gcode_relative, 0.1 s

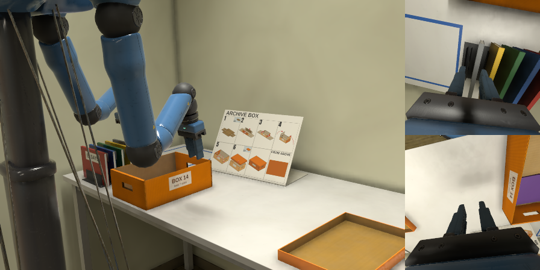R 444 -45 212, 17 0 -98, -3 100 0, 30. L 517 505 186, 13 0 -99, -99 -2 -13, 32. Base. Camera -500 -1191 617, 63 74 -22, 75 -66 -5

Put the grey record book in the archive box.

T2 G91 G1 X-0.9 Y8.2 Z-5.0 A0.1 B1.7 C0.0 S32.1
